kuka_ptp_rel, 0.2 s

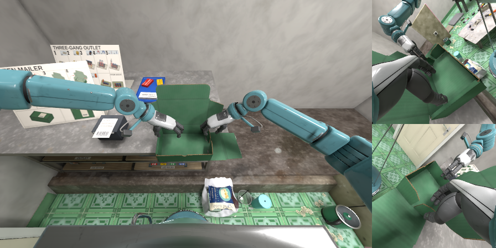R joints 59 42 -61 99 89 -63 -54, 466 -116 932, 15 6 -99, -9 100 5, 34, tips 15 21 125, 20 71 125, 4 69 125. L joints 105 37 -120 108 104 -28 -32, 437 75 953, 12 0 -99, -3 100 -1, 70, tips 15 -4 124, 21 -89 126, 4 -89 125. Torso joints 341. Base. Head 0 50. Camera 133 1 1392, 64 0 -77, 0 -100 0

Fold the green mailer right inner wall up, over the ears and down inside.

R: PTP_REL {A1 -5.95, A2 6.00, A3 6.48, A4 0.56, A5 10.95, A6 3.61, A7 -5.44}
R: GRIP(54.6)
R: SET_thumb({thumb_x -0.1, thumb_y -1.9, thumb_z 0.1})
R: SET_index({index_x 0.1, index_y 2.6, index_z 0.0})
R: SET_middle({middle_x 0.1, middle_y 7.0, middle_z 0.0})
L: PTP_REL {A1 0.00, A2 -4.07, A3 -2.60, A4 -0.36, A5 -8.32, A6 4.30, A7 8.50}
L: GRIP(70.1)
